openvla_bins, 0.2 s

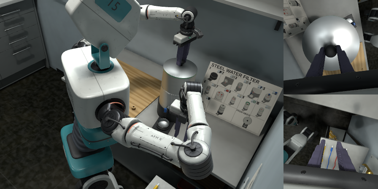R 169 177 1089, -5 75 66, 84 39 -38, 32. L 208 -173 1337, -4 75 66, -73 43 -53, 32. Base. Camera 1119, 5 -75 -66

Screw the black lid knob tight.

128 128 128 128 128 128 64 128 128 128 124 186 179 0 128 128 128
